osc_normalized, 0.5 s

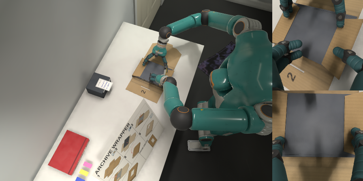R 466 -212 38, 18 46 -87, 95 -30 3, 126, tips 0 -77 144, 12 74 147, -12 78 144. L 441 -120 61, 20 -59 -79, -97 0 -24, 58, tips 0 38 136, 12 -37 137, -12 -37 138. Base. Camera 509 551 1239, 5 -44 -90, -100 -8 -2

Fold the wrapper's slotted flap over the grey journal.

[0.000, 0.000, 0.000, 0.000, 0.000, 0.000, -0.92, 0.000, 0.007, 0.003, 0.000, 0.000, 0.000, 0.000, -0.022, 0.007, 0.081, 0.216, 0.040, -0.085, 0.241, 0.492, 0.10, 0.000, 0.000, 0.000, 0.000, 0.007, -0.006, 0.000, 0.006, -0.007, 0.000, 0.000, 0.000]
